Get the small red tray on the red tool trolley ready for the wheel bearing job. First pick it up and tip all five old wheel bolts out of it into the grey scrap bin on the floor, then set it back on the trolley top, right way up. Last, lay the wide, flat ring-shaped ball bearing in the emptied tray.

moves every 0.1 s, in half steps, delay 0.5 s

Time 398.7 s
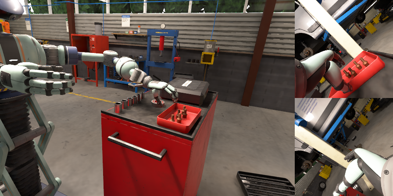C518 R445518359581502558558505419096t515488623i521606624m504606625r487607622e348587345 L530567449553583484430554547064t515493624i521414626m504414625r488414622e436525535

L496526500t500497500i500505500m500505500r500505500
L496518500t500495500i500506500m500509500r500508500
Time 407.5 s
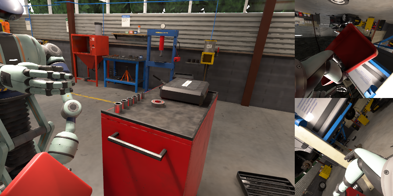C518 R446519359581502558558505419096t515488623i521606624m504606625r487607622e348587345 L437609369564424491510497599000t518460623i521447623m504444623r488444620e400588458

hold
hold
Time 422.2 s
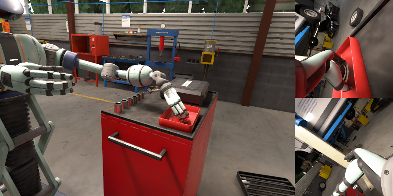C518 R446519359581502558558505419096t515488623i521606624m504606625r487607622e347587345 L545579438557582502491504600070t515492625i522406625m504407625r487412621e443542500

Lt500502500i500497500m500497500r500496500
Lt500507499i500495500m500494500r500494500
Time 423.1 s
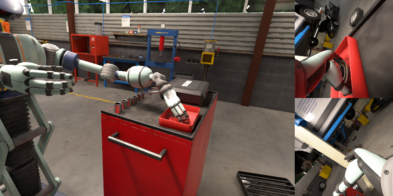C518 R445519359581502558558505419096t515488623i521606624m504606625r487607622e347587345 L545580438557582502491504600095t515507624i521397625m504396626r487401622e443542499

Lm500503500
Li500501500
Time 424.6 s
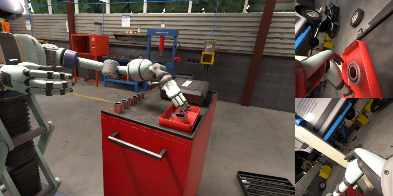C518 R446519359581502558558505419096t515488623i521606624m504606625r487607622e347587345 L543564438557582502491504600093t515508624i521399625m504399626r487398622e444536504

L436438521
L450452515
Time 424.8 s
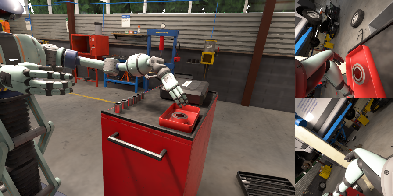C518 R446519359581502558558505419096t515488623i521606624m504606625r487607622e347587345 L539558440558582502491504600093t515508624i521399625m504399626r487398622e444535507

L466468509
L478482505
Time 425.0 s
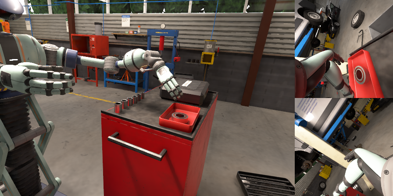C518 R446519359581502558558505419096t515488623i521606624m504606625r487607622e347587345 L532551442558582502491504600093t515508624i521399625m504399626r487398622e443533514

hold
hold
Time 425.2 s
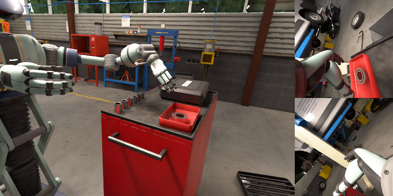C518 R445519359581502558558505419096t515488623i521606624m504606625r487607622e348587345 L525544444558581502491504600093t515508624i521399625m504399626r487398622e441531521

hold
hold
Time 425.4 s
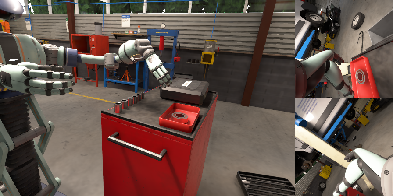C518 R445518359581502558558505419096t515488623i521606624m504606625r487607622e348587345 L520539446558581502491504600093t515508624i521399625m504399626r487398622e440529525

L496498502498500500500
hold
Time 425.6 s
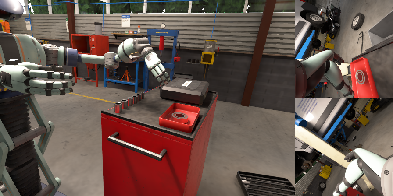C518 R446519359581502558558505419096t515488623i521606624m504606625r487607622e348587345 L519538446558582502491504600093t515508624i521399625m504399626r487398622e440528527

hold
hold
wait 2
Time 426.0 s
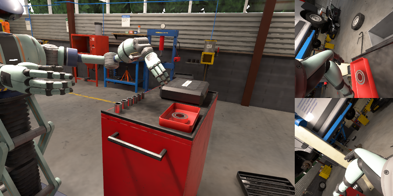C518 R446519359581502558558505419096t515488623i521606624m504606625r487607622e348587345 L519538446557582502491504600093t515508624i521399625m504399626r487398622e440528527

hold
hold
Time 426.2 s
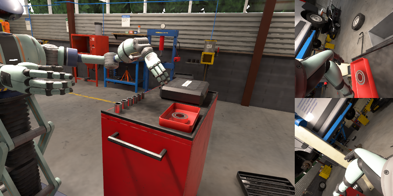C518 R446519359581502558558505419096t515488623i521606624m504606625r487607622e348587345 L519538446557582502491504599093t515508624i521399625m504399626r487398622e440528527

hold
hold
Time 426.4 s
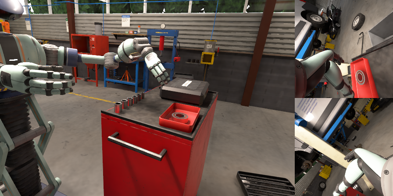C518 R446519359581502558558505419096t515488623i521606624m504606625r487607622e348587345 L519538446557582502491504599093t515508624i521399625m504399626r487398622e440528527

hold
hold
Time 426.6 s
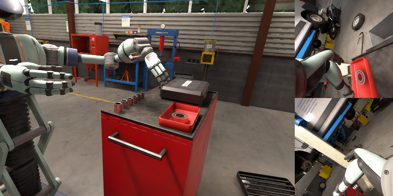C518 R446519359581502558558505419096t515488623i521606624m504606625r487607622e348587345 L519538446557582502491504599093t515508624i521399625m504399626r487398622e440528527

hold
hold
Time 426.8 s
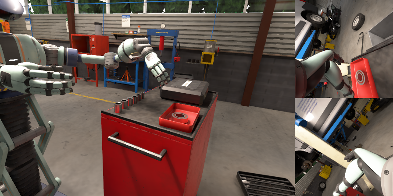C518 R446519359581502558558505419096t515488623i521606624m504606625r487607622e348587345 L519538446557582502491504599093t515508624i521399625m504399626r487398622e440528527

hold
hold
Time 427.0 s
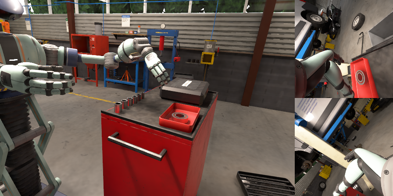C518 R446519359581502558558505419096t515488623i521606624m504606625r487607622e348587345 L519538446557582502491504599093t515508624i521399625m504399626r487398622e440528527

done
